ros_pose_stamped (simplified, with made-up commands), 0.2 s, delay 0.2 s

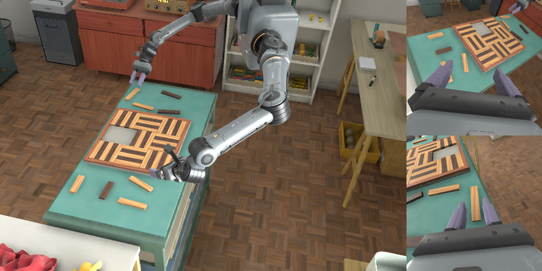R 605 -238 62, 44 72 -54, 85 -52 0, 38. L 499 548 215, 41 -71 -57, -87 -50 0, 94. Base. Camera 533 1510 1234, -13 -73 -67, -99 15 4
right_pose: {position: {x: 0.6051, y: -0.2382, z: 0.0616}, orientation: {x: -0.765, y: -0.430, z: -0.418, w: 0.235}}
right_gripper: {position: 0.0383}
left_pose: {position: {x: 0.4994, y: 0.5480, z: 0.2149}, orientation: {x: 0.768, y: -0.444, z: 0.399, w: 0.232}}
left_gripper: {position: 0.0940}
base: {forward: 0.0000, left: 0.0000, turn_left: 0.000}

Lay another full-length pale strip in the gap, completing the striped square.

right_pose: {position: {x: 0.6080, y: -0.2301, z: 0.0436}, orientation: {x: -0.771, y: -0.418, z: -0.422, w: 0.229}}
base: {forward: 0.0002, left: -0.0001, turn_left: 0.000}
